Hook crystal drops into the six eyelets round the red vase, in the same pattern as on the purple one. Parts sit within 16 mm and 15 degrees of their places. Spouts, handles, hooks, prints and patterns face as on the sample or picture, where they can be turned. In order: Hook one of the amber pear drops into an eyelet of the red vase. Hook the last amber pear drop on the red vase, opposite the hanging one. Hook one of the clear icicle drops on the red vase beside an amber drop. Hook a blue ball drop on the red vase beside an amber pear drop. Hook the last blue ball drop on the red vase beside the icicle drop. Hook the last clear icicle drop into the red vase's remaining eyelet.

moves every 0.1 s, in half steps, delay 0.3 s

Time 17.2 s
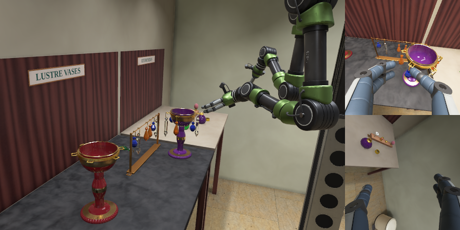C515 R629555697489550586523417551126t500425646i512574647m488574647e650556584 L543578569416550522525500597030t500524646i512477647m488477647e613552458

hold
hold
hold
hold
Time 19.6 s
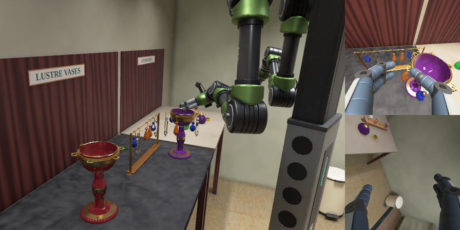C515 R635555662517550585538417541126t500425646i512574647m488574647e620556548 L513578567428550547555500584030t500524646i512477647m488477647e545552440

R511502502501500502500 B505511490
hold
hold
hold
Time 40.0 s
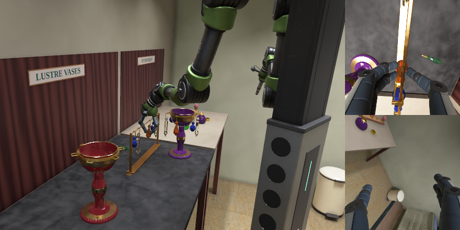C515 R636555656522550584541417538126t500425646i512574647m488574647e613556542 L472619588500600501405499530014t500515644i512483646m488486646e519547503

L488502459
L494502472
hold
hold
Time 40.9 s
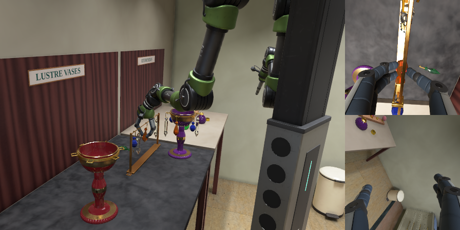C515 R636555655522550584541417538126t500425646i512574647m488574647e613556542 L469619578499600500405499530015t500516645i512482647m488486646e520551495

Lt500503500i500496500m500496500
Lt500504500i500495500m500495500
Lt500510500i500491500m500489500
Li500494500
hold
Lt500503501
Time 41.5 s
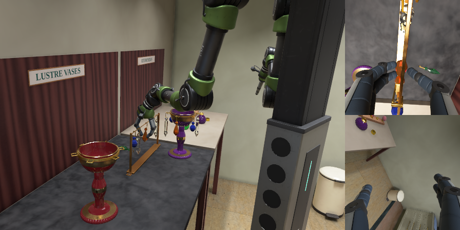C515 R636555655522550584541417538126t500425646i512574647m488574647e613556542 L468620578500600500405499530025t500521645i512477647m488480646e520551495

hold
L501494497
L501486497
L501468497
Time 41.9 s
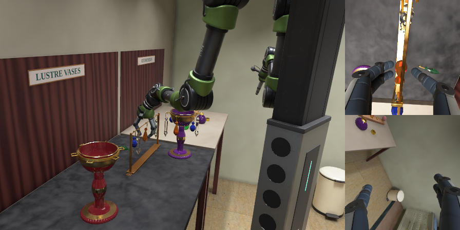C515 R636555655522550584541417538126t500425646i512574647m488574647e613556542 L468619578499600500405499530037t500528645i512474647m488474646e520551495

L501450497
L501430497
L501418497
L501410497
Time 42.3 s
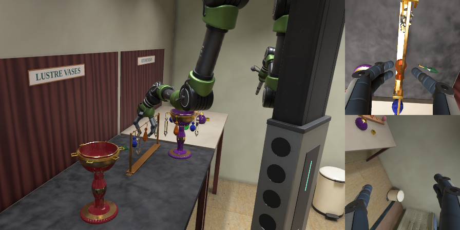C515 R636555655522550584541417538126t500425646i512574647m488574647e613556542 L469615579499600501405499530037t500528646i512474647m488473646e521551494

L500412496
L502420495502494499500
L506432493504488499500t500496500i500504500m500504500
L510446494506480500500t500496499i500502500m500502500
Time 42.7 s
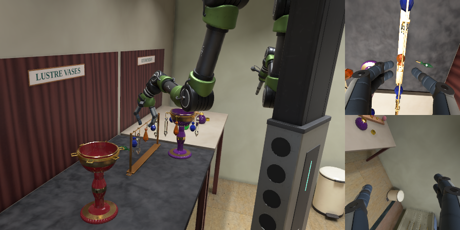C515 R636555655522550584541417538126t500425646i512574647m488574647e613556542 L469601578499600501405499530037t500528646i512474647m488473646e521551494

L514458492507474502500t500497500i500503500m500503500
L516470492510470503500t500497499
L518480491512464504500t500494498i500504499m500504499
L520490490512462504500t500499500i500501500m500501500
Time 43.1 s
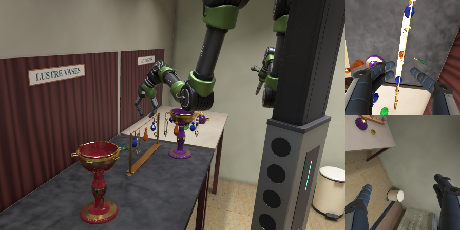C515 R636555655522550584541417538126t500425646i512574647m488574647e613556542 L470591578499600504402498520032t500525645i512476647m488476646e521551494

L522498491513458506500t500501500
L522506491515458505500t500503501
L523514493516456507500
L521522492517456506500
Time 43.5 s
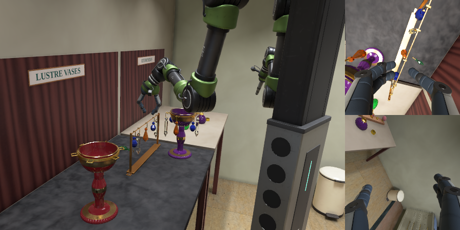C515 R636555655522550584541417538126t500425646i512574647m488574647e613556542 L473588577495599510400495498027t500522645i512478646m488478646e523552492

L521526492516456509500
L521530492516456509500
L519534493516456509500
L517538493519456510500
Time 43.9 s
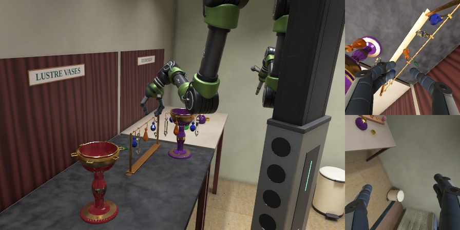C515 R636555655522550584541417538126t500425646i512574647m488574647e613556542 L477591576487598518404493472029t500524645i512478646m488477646e526553490

L514540492519456510500
L510540492520458512500
L506540493520458512500
L500540494520460512500
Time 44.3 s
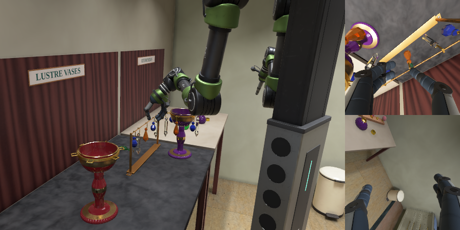C515 R636555655522550584541417538126t500425646i512574647m488574647e613556542 L479598575476594523416492447029t500524645i512478646m488477646e528553488

L496540495520460512500
L492538497519464510500
L488536496517466511500
L486532497516470509500
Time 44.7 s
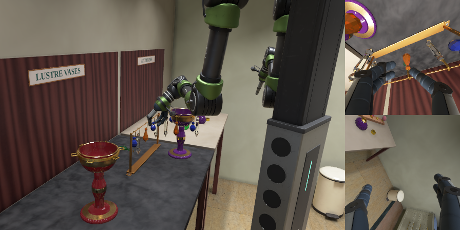C515 R636555655522550584541417538126t500425646i512574647m488574647e613556542 L480605575464589526432494427029t500524645i512478646m488477646e529553488

L484528498514472508500
L486522497513478506500
L486516497508482505500
L492510497506490504500
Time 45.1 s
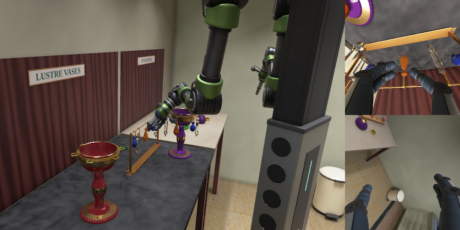C515 R636555655522550584541417538126t500425646i512574647m488574647e613556542 L478610575454585527445497416029t500524645i512478646m488477646e528553490

hold
L499500498
hold
hold
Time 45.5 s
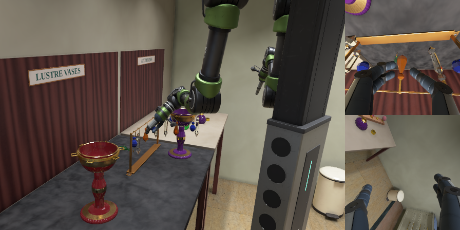C515 R636555655522550584541417538126t500425646i512574647m488574647e613556542 L475613575449582526454500411029t500524645i512478646m488477646e528552492

L496502500500508500500
L491506499500516500500
L487512501500522500500
L484518502500522500500
L481526507500516500500
L478532511
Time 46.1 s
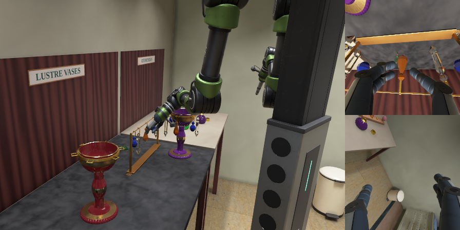C515 R636555656522550584541417538126t500425646i512574647m488574647e613556542 L474614575451582529449500414029t500524645i512478646m488477646e528553490

L481530512
L484526508
L490516506
L494510502t500497500i500504500m500503500
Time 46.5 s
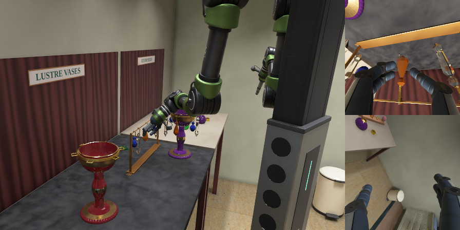C515 R636555655522550584541417538126t500425646i512574647m488574647e613556542 L471618577453582533442500419029t500524645i512478646m488477646e527552492

Lt500496500i500505500m500504500
L499502498t500496500m500504500
Lt500496500i500505500m500504500
Lt500501500i500499500m500504500
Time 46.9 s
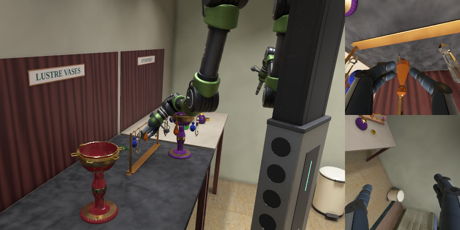C515 R636555656522550584541417538126t500425646i512574647m488574647e613556542 L469622578453582533442500419027t500523645i512479646m488478646e526552494

Lm500504500
Lt500495498i500504498m500502499
Lt500490497i500509497m500504498
L499498498t500486495i500512496m500507497
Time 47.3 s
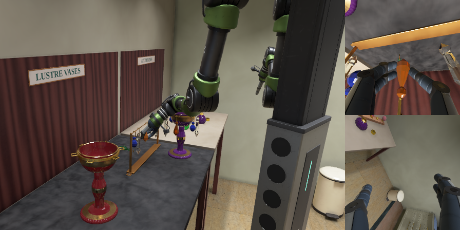C515 R636555655522550584541417538126t500425646i512574647m488574647e613556542 L469622578453582533442500419022t500521646i512480647m488483646e526551494

L499492498t500488496
L501484497i500513496
L501480497m500504499
L505478496
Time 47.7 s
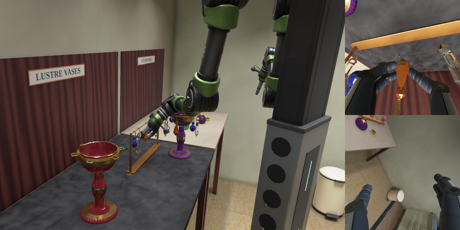C515 R636555655522550584541417538126t500425646i512574647m488574647e613556542 L469622578453582533442500419017t500518644i512480646m488487645e526551494

L512480493
L522478489
L528470483503502503500
L530458478505506507500
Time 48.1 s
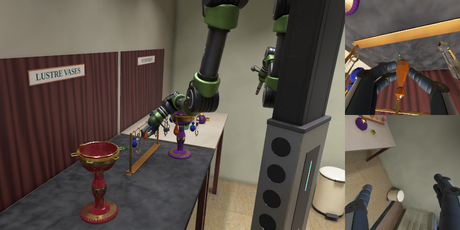C515 R636555655522550584541417538126t500425646i512574647m488574647e613556542 L470619578453582533442500419017t500518644i512480646m488487645e526552492

L528444472507510512500
L521434466508514516500
L511428461510516520500
L498428456511516522500
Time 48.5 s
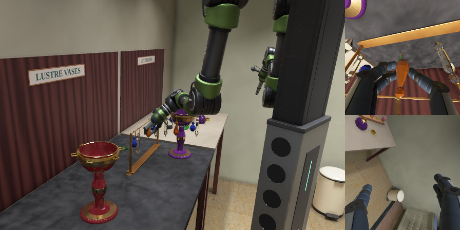C515 R636555656522550584541417538126t500425646i512574647m488574647e613556542 L474614576453581535441500419017t500518644i512480646m488487645e528553488

L479432452509516524500
L461440451508516527500
L440450446507516529500
L423462444507516529500
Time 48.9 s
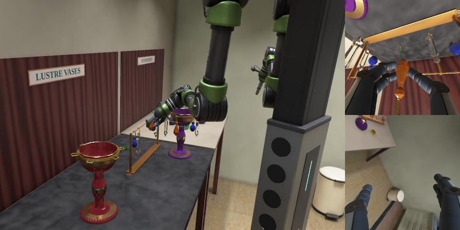C515 R636555655522550584541417538126t500425646i512574647m488574647e613556542 L476603571448574543434497425017t500518644i512480646m488487645e531555475

L407474437505514530500
L395484436503514531500
L388494432499512530500
L384498429498512529500
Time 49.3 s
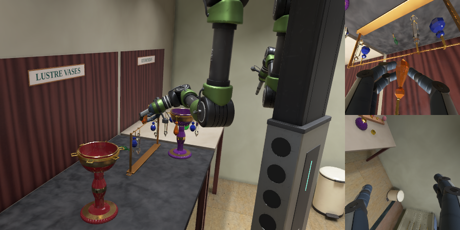C515 R636555655522550584541417538126t500425646i512574647m488574647e613556542 L465593561441562552428488432017t500518644i512480646m488487645e535555460

L384502427496512527500
L384504423494514524500
L385504420493514522500
L386504418492514518500
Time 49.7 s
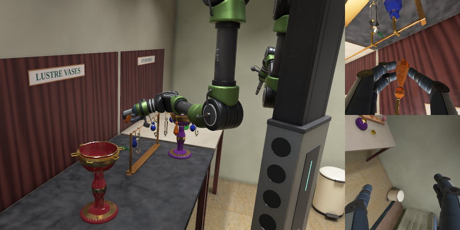C515 R636555655522550584541417538126t500425646i512574647m488574647e613556543 L445591550436551557425476438017t500518644i512480646m488487645e540555456

L388504415489516515500
L391504412488516513500
L394504404486518508500
L403502405487516505500t500491497m500505498
